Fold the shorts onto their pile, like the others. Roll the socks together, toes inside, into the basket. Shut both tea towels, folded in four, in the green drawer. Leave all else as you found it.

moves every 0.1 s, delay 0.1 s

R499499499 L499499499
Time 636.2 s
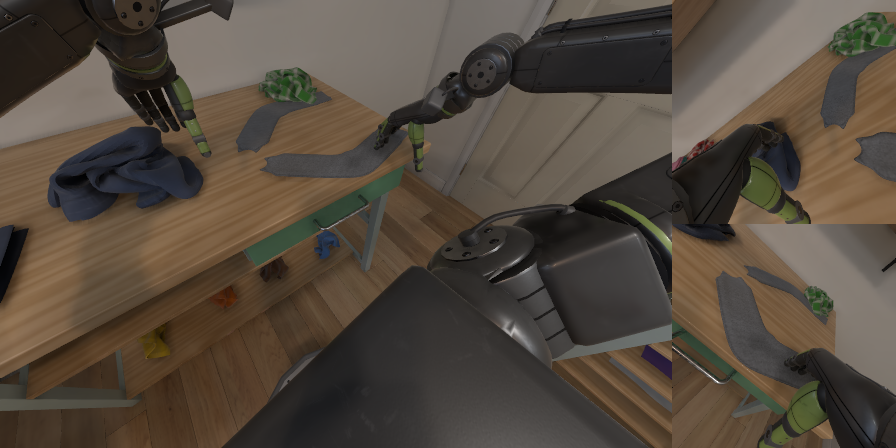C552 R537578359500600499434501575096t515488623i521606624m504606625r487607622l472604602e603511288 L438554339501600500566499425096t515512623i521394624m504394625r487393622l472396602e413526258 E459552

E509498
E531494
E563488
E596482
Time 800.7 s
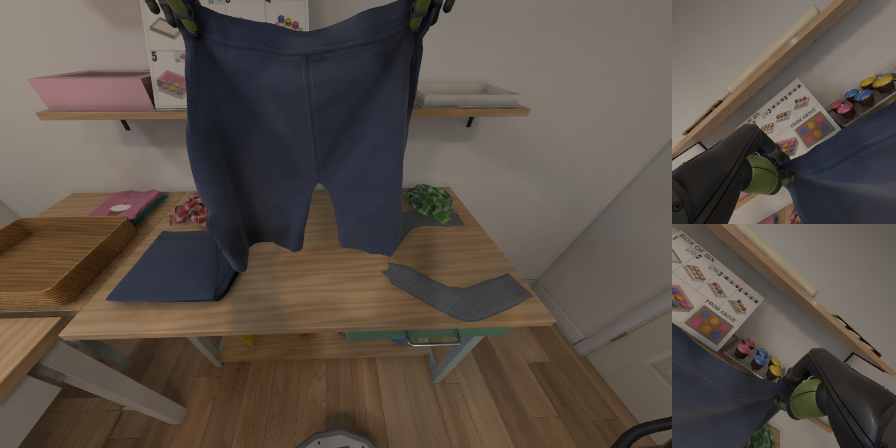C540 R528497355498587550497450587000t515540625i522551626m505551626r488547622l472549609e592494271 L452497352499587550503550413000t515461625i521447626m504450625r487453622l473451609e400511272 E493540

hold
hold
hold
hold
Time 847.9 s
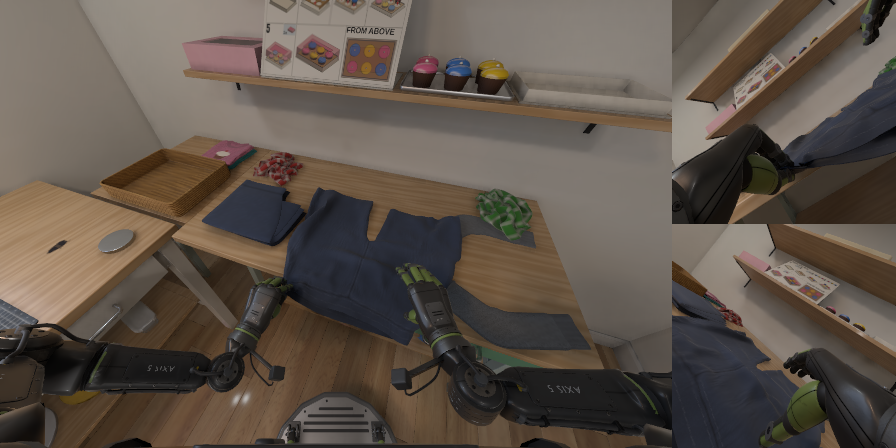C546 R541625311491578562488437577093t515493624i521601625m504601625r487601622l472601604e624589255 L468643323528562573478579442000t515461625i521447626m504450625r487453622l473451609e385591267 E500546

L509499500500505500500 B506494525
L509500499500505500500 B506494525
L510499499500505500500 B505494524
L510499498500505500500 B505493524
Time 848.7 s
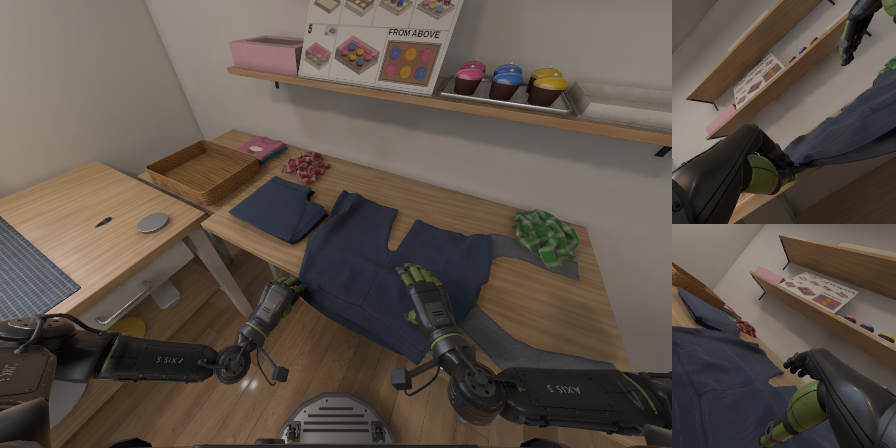C546 R541625311491578562489437577093t515493624i521601625m504601625r487601622l472601604e623589255 L478643323538562568469578446000t515461625i521447626m504450625r487453622l473451609e387592271 E500546

L508500498500505500500 B505494522
L508499497501504500500 B505494522
L508498497501504500500 B505495521
L508499498500504500500 B504495520
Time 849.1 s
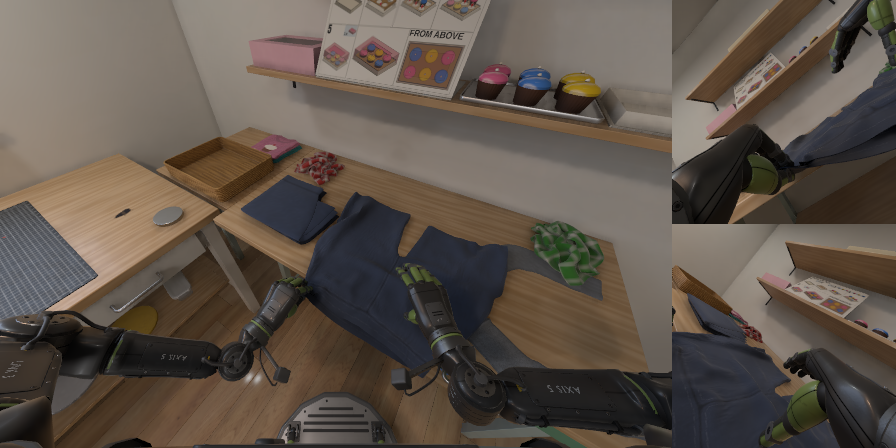C546 R541625311491578562488437577093t515493624i521601625m504601625r487601622l472601604e624589254 L482643322543562566466579449000t515461625i521447626m504450625r487453622l473451609e388592272 E500546

L507499498500504500500 B504495519
L507499497500504500500e503498506 B504495518
L506499497500503500500 B504496517
L506499498500503500500 B504496516
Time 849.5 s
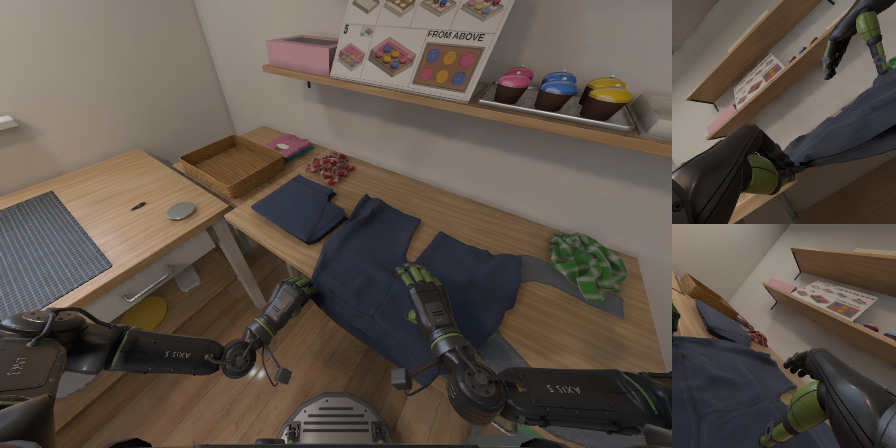C546 R541625311491578562488437577093t515493624i521601625m504601625r487601622l472601604e624589253 L485643321546562564463579451000t515461625i521447626m504450625r487453622l473451609e389592274 E500546

L506499498500503500500 B503496515
L505499498500503500500 B503496514
L504499497500503500500 B503497514
L504499497500502500500 B503497512
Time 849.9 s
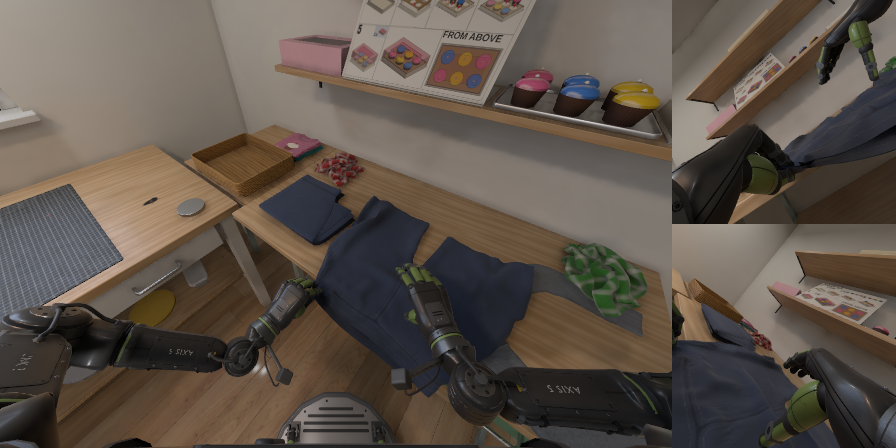C546 R541625311491578562488437577093t515493624i521601625m504601625r487601622l472601604e624589253 L488643320549562561461579452000t515461625i521447626m504450625r487453622l473451609e390592275 E500546

L504499498500502500500 B502497511
L503499498500502500500 B502497510
L503499498 B502498509
L502499498500501500500 B502498507
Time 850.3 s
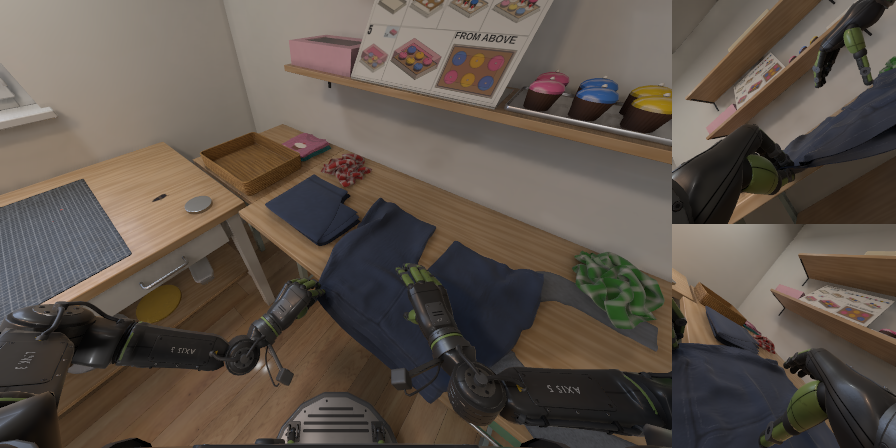C546 R541625311491578562488437577093t515493624i521601625m504601625r487601622l472601604e624589253 L489643320551562560459579453000t515461625i521447626m504450625r487453622l473451609e391592276 E500546

L502499498500501500500 B501498506
L501499498500501500500 B501499505
L501499498 B501499504
hold
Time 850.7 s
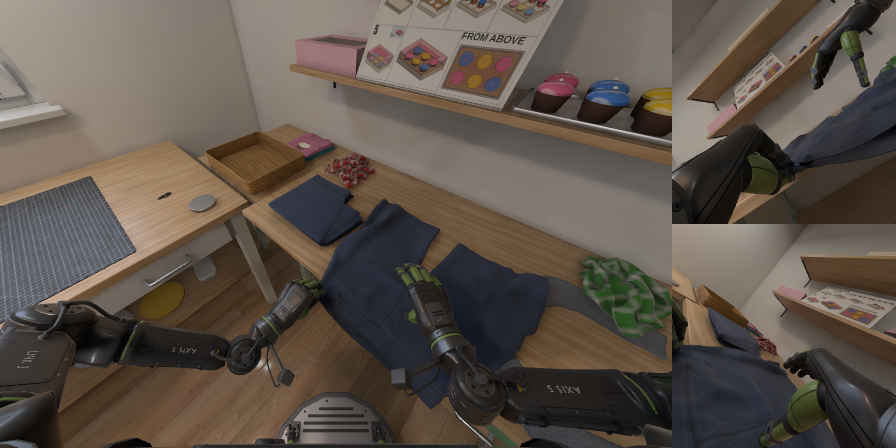C546 R541625311491578562489437577093t515493624i521601625m504601625r487601622l472601604e623589253 L490643319552562559458578454000t515461625i521447626m504450625r487453622l473451609e391592276 E500546

L500499499 B500500501
hold
hold
hold
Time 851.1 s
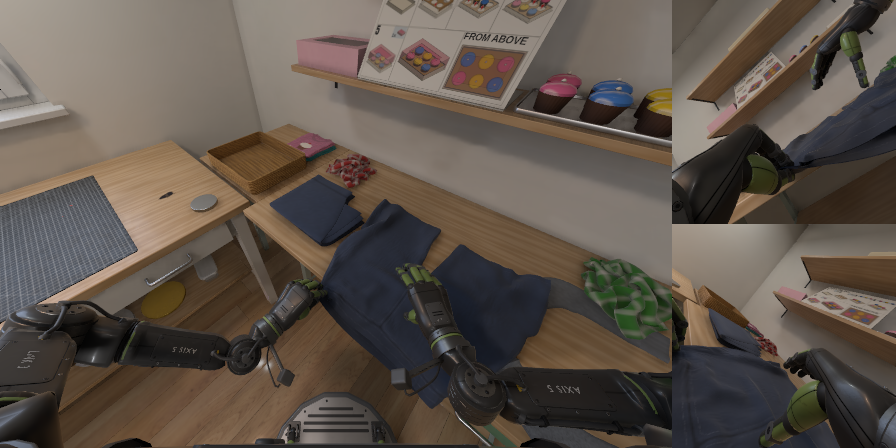C546 R541625311491578562488437577093t515493624i521601625m504601625r487601622l472601604e623589253 L491643319552562559459578454000t515461625i521447626m504450625r487453622l473451609e391592276 E500546

hold
hold
R500501499 L500498499
R500504499e500505500 Le498502500
R499508499e500510500 Le496505500
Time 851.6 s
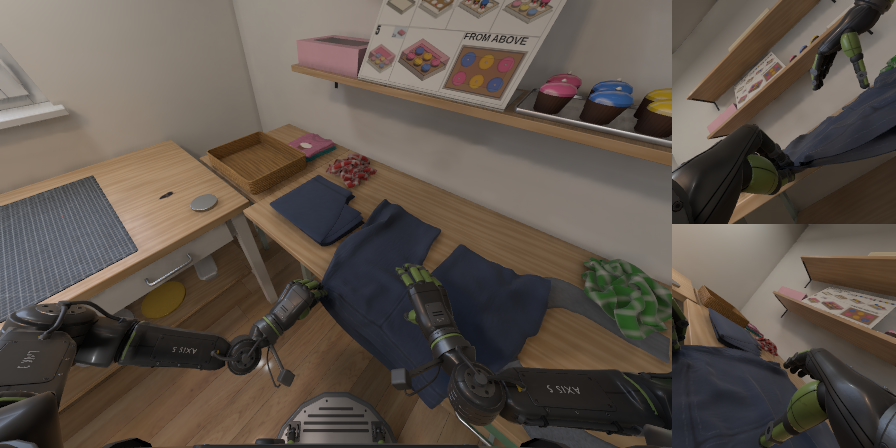C546 R541626311492578562488437577093t515493624i521601625m504601625r487601622l472601604e624589253 L491643319552562559459578454000t515461625i521447626m504450625r487453622l473451609e391592276 E500546

R499512499e500514500 Le495507499
R499514499e500516500 Le494508499
R500516499e500518500 Le493509499
R500517499e500519500 Le493510499
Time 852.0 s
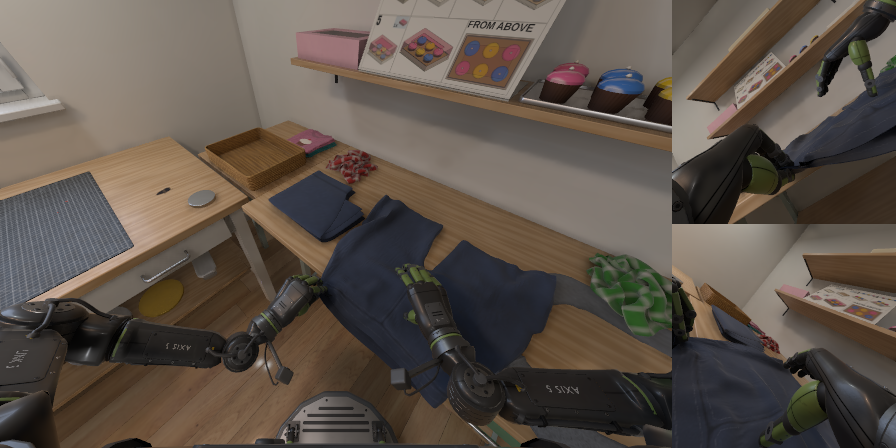C546 R541626311491578562488437577093t515493624i521601625m504601625r487601622l472601604e623588253 L491637319552562559459578454000t515461625i521447626m504450625r487453622l473451609e389588276 E500546

R500517499e500519500 Le494510499
R501522499e500519500 Le495509500
R502526503t502493498e499518500 L500500501e496508500
R502527505t504486497e498517499 Le496506499
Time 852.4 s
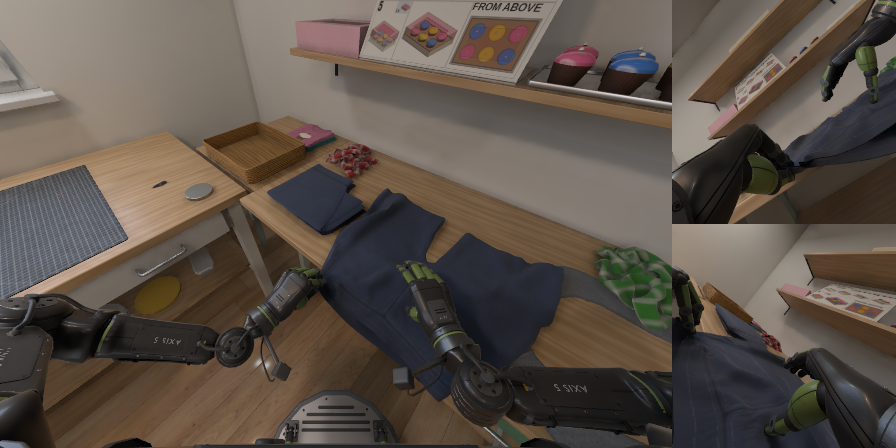C545 R542621311492578562488437577076t513510627i521601625m504601625r487601622l472601604e625588255 L491628320552562559459579454000t515461625i521447626m504450625r487453622l473451609e388585278 E500546

R499523505t503472495e497514499 L501502504
R499519505t504461494e497510499
Rt504453493
Rt505448490 L500500502
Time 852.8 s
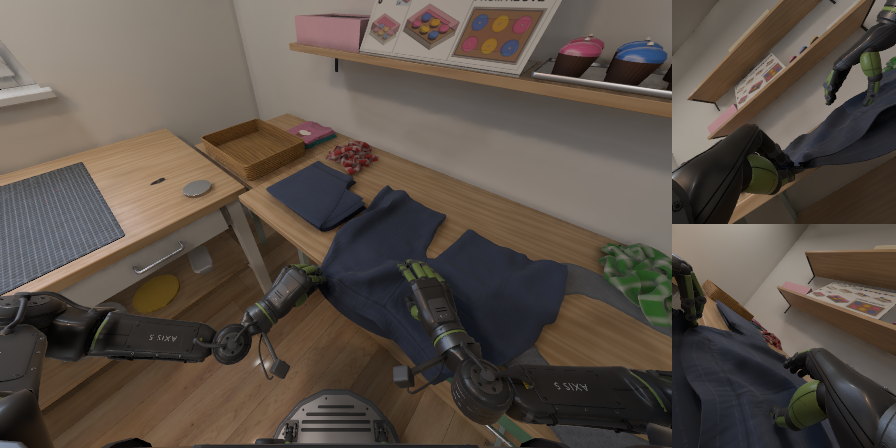C545 R542621311492578562488437577064t513522625i521601625m504601625r487601622l472601604e624588255 L491625320552562559459579454000t515461625i521447626m504450625r487453622l473451609e386584277 E500546

Rt506444487
Rt507442484
R501501502500500500500t508445485i500496500m500496500r500496500l500497502
Re500500499 Le500500500
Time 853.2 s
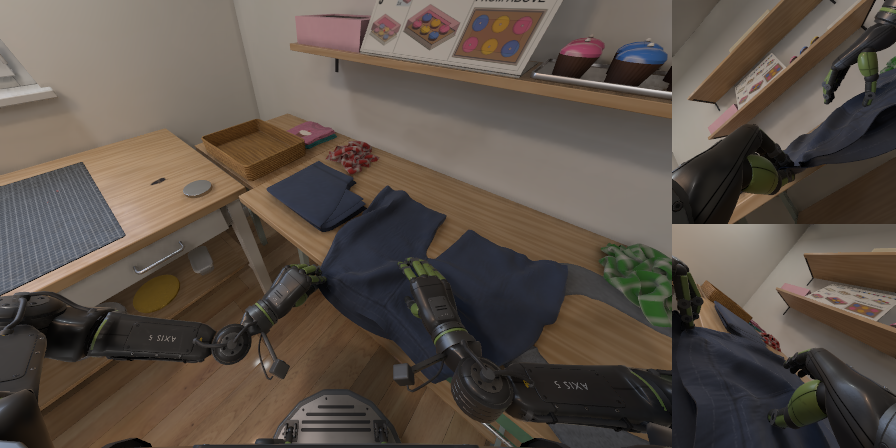C545 R543620313494577563488437576072t517513627i521599625m504600625r487600622l472600605e625588255 L491627320552562559459579454000t515461625i521447626m504450625r487453622l473451609e387584277 E500546

Rt505451484e499506499
Rt505461486e500510499
Rt503463486e500510499
Rt501462487e499510500
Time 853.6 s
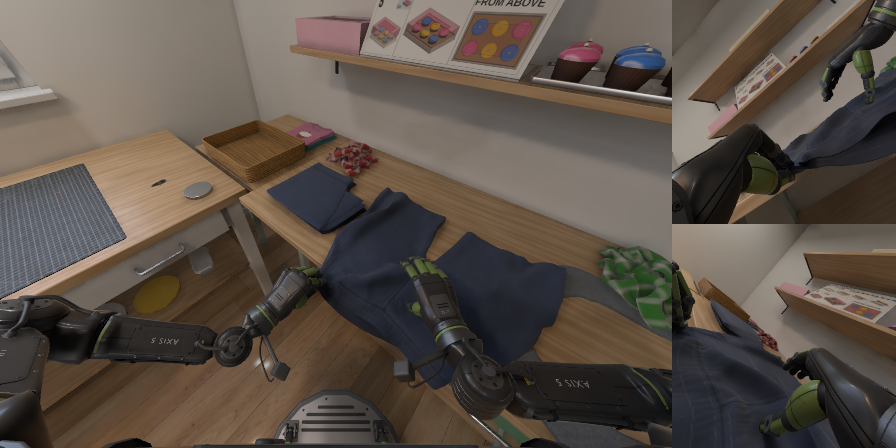C546 R543620313494577563488436576077t519505627i521597625m504597625r487597622l472598606e625587254 L491628320552562559459579454000t515461625i521447626m504450625r487453622l473451609e387585276 E500546

Rt502463487e499509500
Re500509500
Rt501464488e499509500 E490499
Rt500464488e500509500 E465496
Rt500465488e500509500 E434493
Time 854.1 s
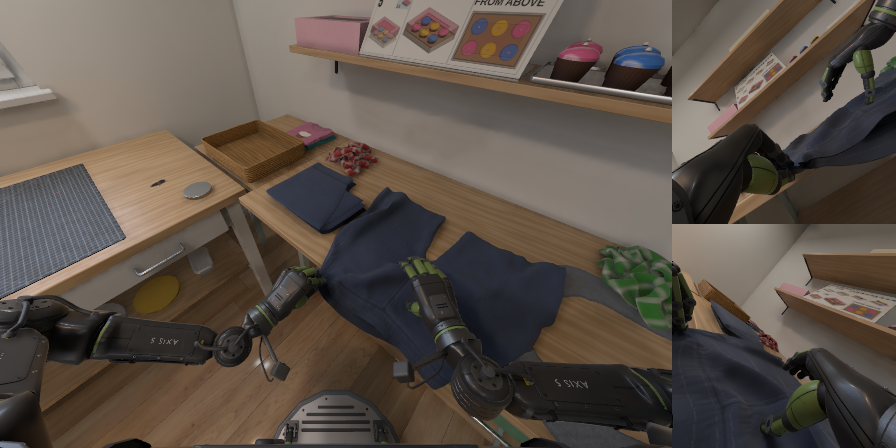C546 R542620313493577564488436576078t518504627i521597625m504597625r487597622l472598606e625588255 L490628319552562559459579454000t515461625i521447626m504450625r487453622l473451609e386585275 E500546

Rt500466489e500509500 E413491
Rt500466489e500509500 E412491
Rt500467489e500509500 E434493
Rt500468489e500509500
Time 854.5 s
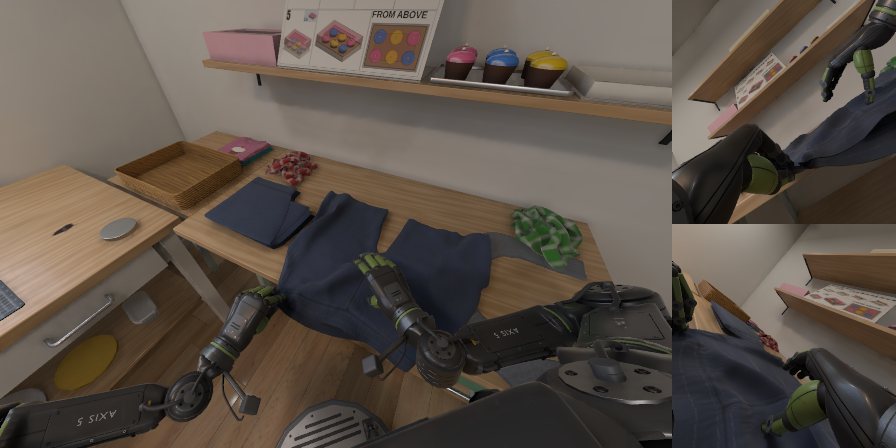C543 R510621321471577557462436567077t517505627i521597625m504597625r487597622l472598606e607589296 L459628310528562573478579442000t515461625i521447626m504450625r487453622l473451609e377586232 E479544

Rt500469490e500508500
Rt500470491e500508500
Rt501472492e500508500
Rt501473493e500508500
